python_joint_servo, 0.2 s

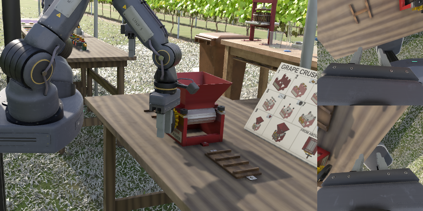R joints -48 54 -58 109 37 42 5, 436 -167 122, 0 1 -100, -51 -86 -1, 36. L joints -8 1 -24 112 -21 63 -13, 343 353 272, 0 0 -100, -11 -99 0, 44. Torso joints 589. Base. Camera 324 -1292 519, 8 96 -27, 100 -7 4
right.servo_j([-0.835, 0.939, -1.017, 1.910, 0.638, 0.739, 0.094])
right.gripper.move(0.036)
left.servo_j([-0.132, 0.013, -0.416, 1.957, -0.374, 1.096, -0.231])
left.gripper.move(0.044)
torso.move(0.589)
base.move(0.000, 0.000, 0.000)

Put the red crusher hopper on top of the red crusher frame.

finish()
